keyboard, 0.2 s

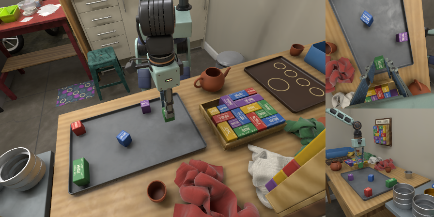R -21 433 379, 1 100 0, -28 0 96, 34. Camera 1352, -6 75 65, 100 8 0

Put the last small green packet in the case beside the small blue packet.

> d37 r16 w15 x4
